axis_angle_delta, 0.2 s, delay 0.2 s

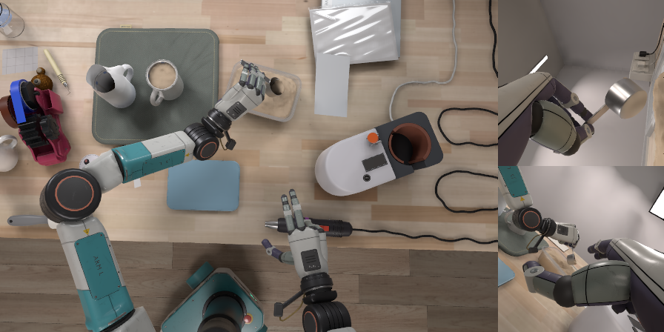R 448 169 1085, 26 42 -87, 46 73 50, 85, tips 82 26 99, 24 124 108, 4 129 114, -8 29 64, -16 31 56. L 644 488 1046, 82 47 -33, -56 50 -67, 0, tips 17 -41 121, 25 -54 121, 2 -50 122, -12 -48 119, -28 -50 106. Camera 407 262 1957, 7 8 -99, 73 -69 0

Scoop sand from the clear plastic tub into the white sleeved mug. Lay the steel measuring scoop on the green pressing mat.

right position: 0.0 0.0 0.0; rotation: 0.14 0.66 -0.74 0.1; gripper: 8.5; thumb: 0.0 0.1 0.0; index: 0.0 0.0 0.0; middle: 0.0 0.0 0.0; ring: -0.1 0.0 -0.1; little: 0.1 0.0 0.1
left position: -0.1 0.2 0.5; rotation: -0.32 -0.83 0.45 0.6; thumb: 0.4 -3.0 -1.7; index: -0.5 1.6 -0.7; middle: 0.2 0.8 -0.4; ring: 0.1 0.4 -0.2; little: 0.0 0.0 0.0
